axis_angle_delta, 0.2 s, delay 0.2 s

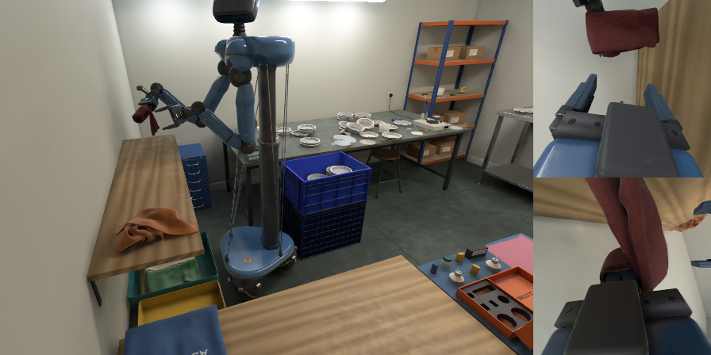R 602 -41 1290, 41 75 -51, -82 55 15, 8. L 490 69 1285, 87 -41 -28, -25 13 -96, 87. Base. Camera 363 1708 1676, -24 -87 -44, -96 27 -2

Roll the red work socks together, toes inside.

right position: 0.7 1.6 -0.5; rotation: 0.52 0.82 0.22 12.7; gripper: 0.1
left position: 0.2 0.1 -0.1; rotation: -0.13 -0.26 0.96 8.3
base: 0.0 0.0 0.0
